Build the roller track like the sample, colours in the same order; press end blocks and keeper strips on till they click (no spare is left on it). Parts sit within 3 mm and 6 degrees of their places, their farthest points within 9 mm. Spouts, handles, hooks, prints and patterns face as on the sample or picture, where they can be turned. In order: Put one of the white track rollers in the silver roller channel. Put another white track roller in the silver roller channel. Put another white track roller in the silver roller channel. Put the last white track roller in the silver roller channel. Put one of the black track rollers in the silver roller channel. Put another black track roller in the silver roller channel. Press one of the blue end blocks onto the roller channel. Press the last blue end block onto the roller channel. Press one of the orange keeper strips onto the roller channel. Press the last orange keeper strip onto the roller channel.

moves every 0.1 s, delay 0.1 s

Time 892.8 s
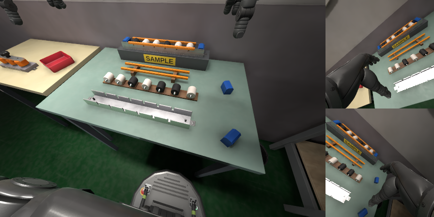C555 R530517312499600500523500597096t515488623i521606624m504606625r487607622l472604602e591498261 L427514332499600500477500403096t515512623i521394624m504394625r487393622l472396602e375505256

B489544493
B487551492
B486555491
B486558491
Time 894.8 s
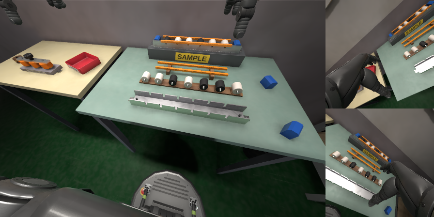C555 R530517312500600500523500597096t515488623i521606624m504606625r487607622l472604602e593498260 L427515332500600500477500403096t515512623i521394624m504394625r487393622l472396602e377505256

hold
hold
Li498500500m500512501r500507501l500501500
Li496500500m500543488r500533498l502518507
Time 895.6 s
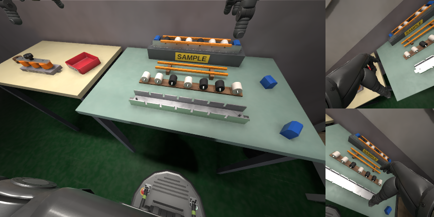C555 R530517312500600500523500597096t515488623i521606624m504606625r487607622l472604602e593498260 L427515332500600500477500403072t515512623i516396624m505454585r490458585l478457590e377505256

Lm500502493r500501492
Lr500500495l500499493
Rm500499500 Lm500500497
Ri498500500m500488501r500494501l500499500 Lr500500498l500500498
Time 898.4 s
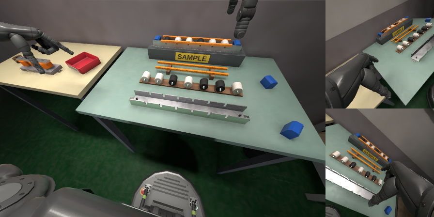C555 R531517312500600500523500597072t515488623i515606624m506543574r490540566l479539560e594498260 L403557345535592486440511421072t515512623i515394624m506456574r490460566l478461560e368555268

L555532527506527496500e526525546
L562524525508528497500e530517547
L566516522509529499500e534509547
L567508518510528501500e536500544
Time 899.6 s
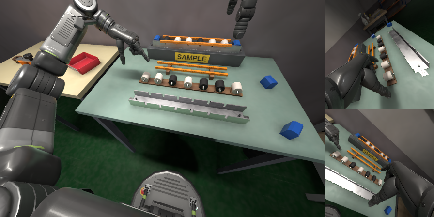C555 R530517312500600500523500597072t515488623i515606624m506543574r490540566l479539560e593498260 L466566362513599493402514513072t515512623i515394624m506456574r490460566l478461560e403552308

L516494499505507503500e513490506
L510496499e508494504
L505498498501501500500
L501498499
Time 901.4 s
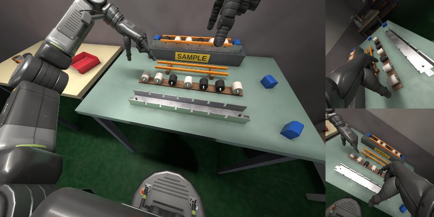C555 R519522308472595484516521597072t515488623i515606624m506543574r490540566l479539560e596502261 L472564362510599498403510522072t515512623i515394624m506456574r490460566l478461560e409547311

R474502486485500525500e509514505
R473497485483501528500e510515504
R473493485480502530500e510516504
R474486485478504532500e511518504
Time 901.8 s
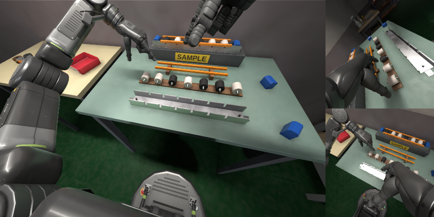C555 R507521302440572465504547588072t515488623i515606624m506543574r490540566l479539560e599508263 L472564362510599498403510522072t515512623i515394624m506456574r490460566l478461560e409548311

R476478487475505534500e511519504
R480471490471507536500e512521503
R486464495468508537500e512522503
R493458502464510538500e512522502
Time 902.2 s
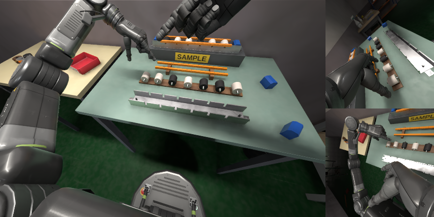C555 R497510298415526454485571568072t515488623i515606624m506543574r490540566l479539560e603513264 L472564362510599498403510522072t515512623i515394624m506456574r490460566l478461560e409547311

R501453511461511538500e512524502
R510454521458512538500e512525501 Le501500501
R521456532455512538500e512525500
R531463542452512538500e513527498
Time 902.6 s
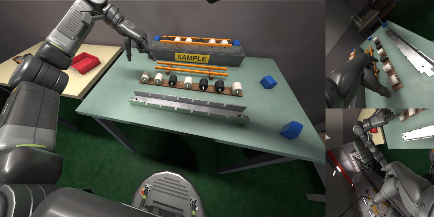C555 R498489305414457474450582529072t515488623i515606624m506543574r490540566l479539560e607522264 L472564362510599498403510522072t515512623i515394624m506456574r490460566l478461560e408547311

R541471552449512539500e512525497
R549484558447511538500e512526496
R556501565445511537500e511527496
R559518567444510536500e511526494
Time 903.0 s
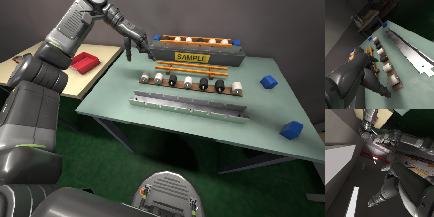C555 R520479333455422543411544486072t515488623i515606624m506543574r490540566l479539560e614534262 L472564362510600498403510522072t515512623i515394624m506456574r490460566l478461560e408547311

R558534564443509536500e510524493
R544544554446507533500e505520498
R516540542453504526500
R482529530460500518500
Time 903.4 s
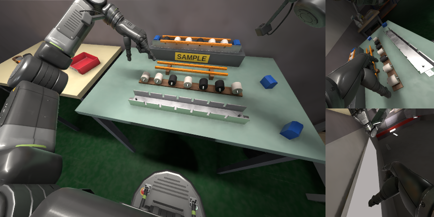C555 R539494356488457589402492483072t515488623i515606624m506543574r490540566l479539560e616540261 L472564362510600498403510522072t515512623i515394624m506456574r490460566l478461560e408547311

R460522521465497512500e475484525
R454523516466497508500e472485526
R457530513465497505500e471485524
R461535508463498503500e471486522
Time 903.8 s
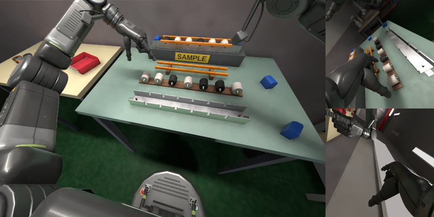C555 R525507366489504599406469491072t515488623i515606624m506543574r490540566l479539560e608536269 L472564362510600498403510522072t515512623i515394624m506456574r490460566l478461560e408547311

R467538501463498501500
R479541499463500499500
R497538500465503498500e481500513
R511537500468504498500e486507511
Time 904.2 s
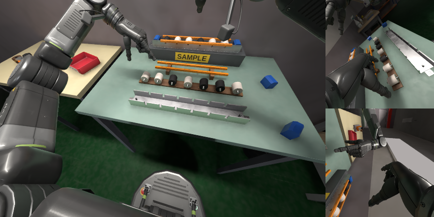C555 R513525367488553584406467507072t515488623i515606624m506543574r490540566l479539560e598531276 L472564362510599498403510522072t515512623i515394624m506456574r490460566l478461560e408547311

R516536497470503498500e489510509
R516531493473502498500e490508508
R512528488474501498500e490509508
R511524486476500499500e491508507
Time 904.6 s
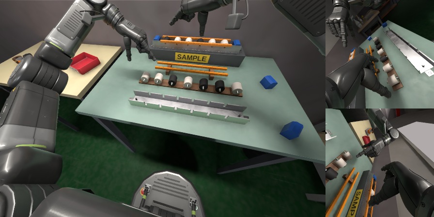C555 R520542364493585552405478524072t515488623i515606624m506543574r490540566l479539560e592535281 L472564362510600498403510522072t515512623i515394624m506456574r490460566l478461560e408547311

R508520484477498500500e490507507
R508517483479497500500e491506506
R507514483482497500500e492506506
R506511484484497500500e493506504
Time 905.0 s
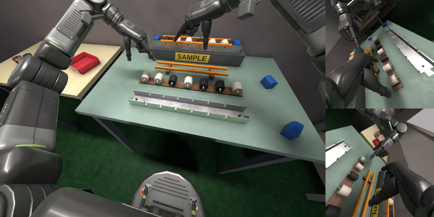C555 R522549358492596527405485526072t515488623i515606624m506543574r490540566l479539560e590537282 L472564362510599498403510522072t515512623i515394624m506456574r490460566l478461560e408547311

R505508485486497500500e493504504
R504505487489497500500e494504503
R504504489491497500500
R503503491493497500500
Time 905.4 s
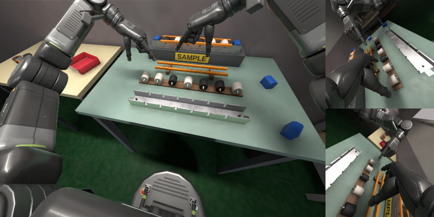C555 R524553352491599508404489524072t515488623i515606624m506543574r490540566l479539560e588539284 L472564362510599498403510522072t515512623i515394624m506456574r490460566l478461560e408547311

R502502493495498500500
hold
hold
hold
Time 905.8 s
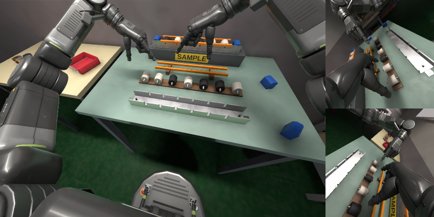C555 R524554350491600502403491523072t515488623i515606624m506543574r490540566l479539560e587539284 L472564362510599498403510522072t515512623i515394624m506456574r490460566l478461560e408547311

hold
hold
R502498498
R502498497
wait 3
R500512499t500504501i500497501 L501506499t500496501i500503501
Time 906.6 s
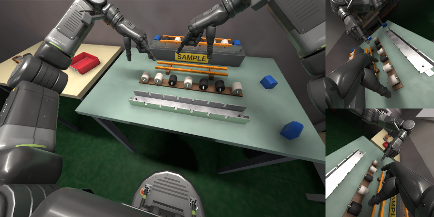C555 R525554349491600502403490523072t515488623i515606624m506543574r490540566l479539560e587539284 L472564362510599498403510522072t515512623i515394624m506456574r490460566l478461560e408547311

R500526499t500509502i500491502 L501514498500501501500t500491502i500509502
R501541499t500511501i500489501 L501522498t500489501i500511501
R501544498t500513500i500488500 L501524499t500487500i500512500
R501542498t500510500i500489500 L500523498t500490500i500511500
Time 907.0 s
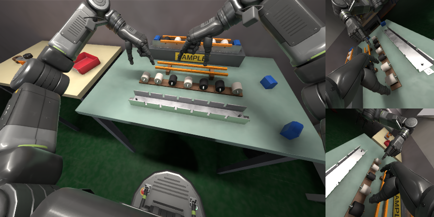C555 R524563350491600502403491523058t515496625i515596626m506543574r490540566l479539560e589545284 L472570362509600497403509523059t515504625i515404626m506456574r490460566l478461560e408550311

R501533498t500511500i500489500 L500518498t500489500i500511500
R500518498t500505500i500494500l500500499 L500510498t500495500i500506500
Rt500514499i500486499m500500497r500500498l500500498 Lt500486499i500514499m500500497r500500498l501499498
R501499499t500502500i500499500m501500500r500499500l500499500 Lt500498500i500501500m501500500r500499500l501500500
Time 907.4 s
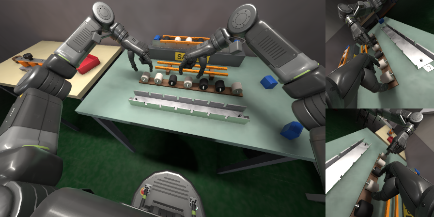C555 R524578349491600502403491523039t515509625i515583625m506543574r490540566l479539560e591554282 L472578362509600498403509523039t515491625i515417625m506456574r490460566l478461560e406554310

Rt500507500i500493500m501500500r500500499l500499500e499497501 Lt500493500i500507500m501500500r500500499l501500500
Rt500497500i500505500m500500501r500500501l500500501 Lt500503500i500495500m500500502r500500501l500500501
Rt500497500 Lt500503500
hold
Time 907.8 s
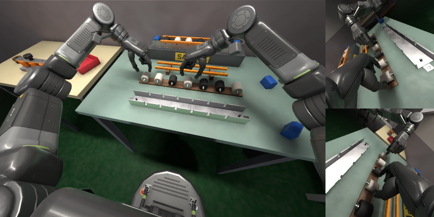C555 R525578349491600502403491523029t515516625i515577625m507543574r490540565l478539559e591553282 L472578362509600498403509523030t515484625i515423625m507456574r490460566l479461559e406554310

hold
hold
L501497498
hold
L501498498
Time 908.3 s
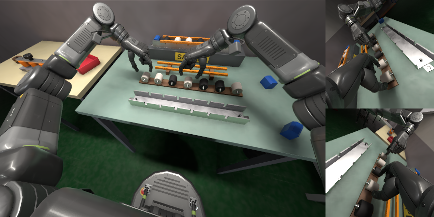C555 R525578349491600502403491523036t515512625i515582625m506543574r490540566l478539560e592553282 L472578362509600498403509523036t515488625i515418625m506456575r490460566l479461560e406554310

L501499498
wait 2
R501506500t500506500i500495500 L501506500500499500500t500494500i500505500
R501513500 L501513501
R501519500i500495500 L501519501500499500500i500505500
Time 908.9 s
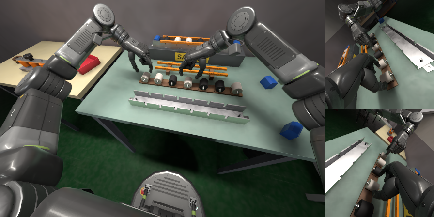C555 R525580350491600502403490523030t515516625i515578625m506543574r490540566l478539560e591555282 L472580362509600497403509522030t515484625i515422625m506456575r490460566l479461560e406556310

R501518500t500504500i500495500 L501518501t500496500i500505500
R502515500500500500500t500504500 L501515499t500496500
R501510499t500504500i500496500 L501510499t500496500i500504500
R501504499t500504500i500496500 Lt500496500i500504500
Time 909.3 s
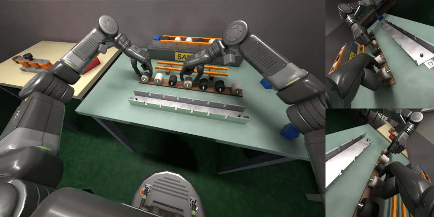C555 R525587350491600502403491523023t515520625i515574625m506543574r490540566l478539560e592558282 L472587362509600497403509522024t515480625i515426625m506456575r490460566l479461560e406558309

R500501498t500505500i500496500 Lt500496500i500504500
Rt500499500i500496500 L501499498t500501500i500501500
Rt500504499 Lt500494499i500505499m500500499r500500499l500500499
Rt501511498i501491498m500500498r500501498l501500498 Lt501487497i501511498m500500497r500500497l500500497
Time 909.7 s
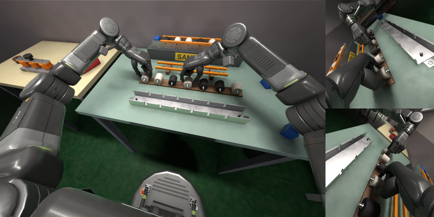C555 R525587350491600502403491523021t515521625i515571625m506543574r490540566l478539560e592559282 L472588362509600498403509522022t515479625i515429625m506456575r490460566l479461560e406559309

Rt502518496i502485496m500500497r500500497 Lt501481495i502516496
Rt501517496i502484496m500500497r500500497l501500497 Lt501483496m500500497r500500497l501500497
R501493499t501518496i502484496m500500497r500500497 L501491498t501482496i502517496m500500497r500500497
R501481498m500500497r500500497l501500497 L501479498m500500497r500500497l501499498
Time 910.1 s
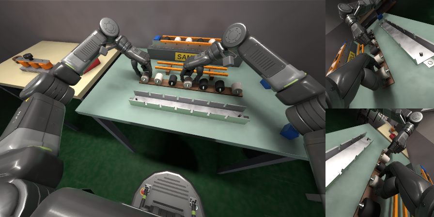C555 R525587350491600502403491523018t515523624i516570625m506543571r490540563l479539557e592559282 L472588362509600498403509522019t515477624i515430625m506456571r490460563l479461556e406559309

R504470491m500500497r500500497e505484499 L506469490m500500497r500500497l500499498e499486501
R508466478m500500497r500500497l500500498e516484492 L513467476m500500497r500500497l500500498
R514474466i502483496m500500497r500501497l500500498e526492484 L519475463m500500497l500500498
R517485458e532500478 L523486456m500500497r500499498l500499498
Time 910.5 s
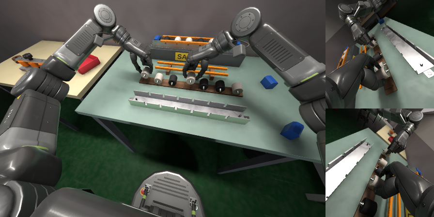C555 R527577344491600502403491523018t515523624i516570625m506544567r490540559l479539554e595554280 L476577356509600498403509522019t515477624i515430625m506456567r491460559l479460553e404555308

R518496454t502517496m500500497r500501498l500501498e534505473 L524496454500500500500
R518500453e532506471 L525499453t502483496m500499498r499499498l500499499
R518499453e530505469 L525499453
R517500454500499500500m500502499r499501499l500501499e528504469 L524500453
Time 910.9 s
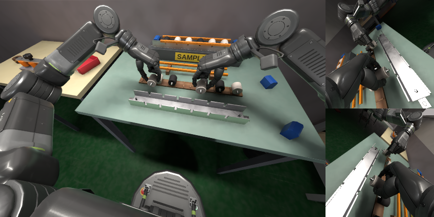C555 R534575326491600503403491523018t515523624i516570625m506544563r490541557l479540552e609555269 L485575338509600498403509522019t515477624i515430625m506456564r490459557l478459552e399555306

R515504461 L521504459500501500500m500499499r500498499l500499499
R511510472 L515510470
R506510483r500502499l500501499 L509511482
R502506492 L503506492
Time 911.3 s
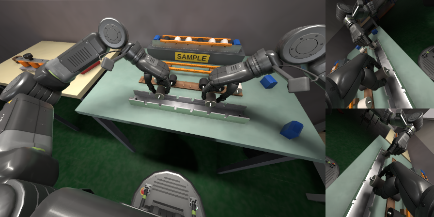C555 R539578312491600503403491522019t515523624i516570625m506545563r490542556l478541551e619557257 L493578323508600498403509523020t516477624i515430625m506455563r490457556l478458551e398556305

hold
hold
L500499500
hold
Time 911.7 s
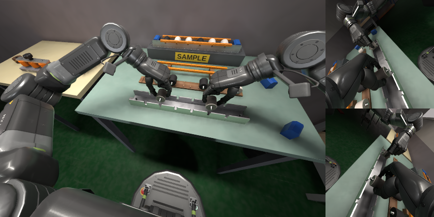C555 R540578311491600502403491522019t515523624i516570625m506545563r490543556l478542550e620558256 L493578322509600498403509523020t516477624i515430625m506454563r490457556l478458551e398557305

hold
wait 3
R499499500 L499499499
hold
hold
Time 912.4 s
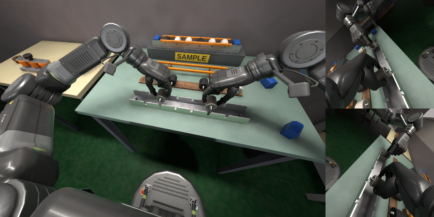C555 R539578312491600502403491522019t515523624i516570625m506545563r490543556l478542550e619558256 L493579322509600498403509523020t516477624i515430625m506454563r490457556l478458551e398557305

hold
R500505498 L500505499499501500500
R500511498499500500500 L500511499
R500516499 L500516499499501499500
R500516500 L500516500
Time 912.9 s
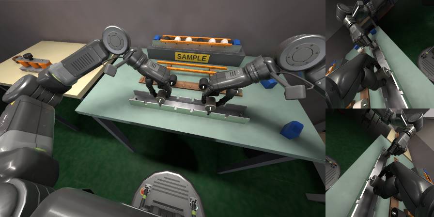C555 R539582311491600502403491522019t515523624i516570625m506545563r490543556l478542550e619560256 L493582322509600497403509524020t516477624i515430625m506454563r490457556l478458551e398559305

R500514499 L499515499
R500511499t503517496 L499511499
R500506499 L500506499
R500502499
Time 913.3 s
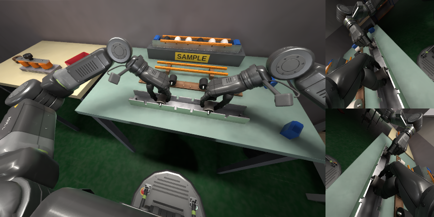C555 R539587312491600501403491522019t516523625i516570625m506545563r490543556l478542550e620562255 L493588322510599497403510524020t516477624i515430625m506454563r490457556l478458551e397562304

L500500499
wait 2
Rt501509498i501492498 Lt500491498i501509498
R500498499t500499500i500499500 L500499499t500501500i500501500
R500497499i500501500 L500497499i500499500
R500493499t500499500i500501500 L500494499t500501500i500498500
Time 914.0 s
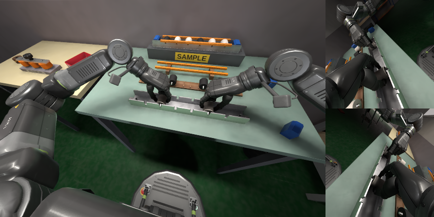C555 R540587312491600501403491522021t516521625i516571626m506545563r490543556l478542550e620562255 L493588322510599497403510524022t516479624i515429625m506454563r490457556l478458551e397562304

R500483500t500499500i500502500 L500486500t500501500i500498500
R503473502t500498500i500502500 L500477501t500502500i500498500e504487504
R514470509t500492500i500508500m500499504r500498504l500499503 L498471510t500508500i500492500m500501504r500500503l500502503
R527473518t499491500i499509500m500498507r500499503 L497471521t500509500i500492500m500502507r500501504l500501503
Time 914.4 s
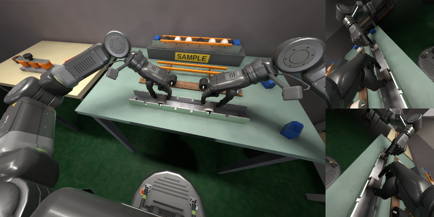C555 R541580312491600501403491522025t516520625i516573626m506545563r490543556l478542551e619560256 L493582323510599497403510524025t516480624i515426625m506455563r490457556l478458551e398559305

R537484525m500498507r500498506l501498506e500491502 L496480533i500494500m500502507r500502507l500501503
R541494528m500500506r500499504l501499503e499494502 L495490540m500500506l501502504
R543499529501500500500m500500505r500500504l501498503 L494496544501499500500i500499500m500500504r500499503
R542499529r500500502l501499503 L494498543m500500503r500500502l501501503
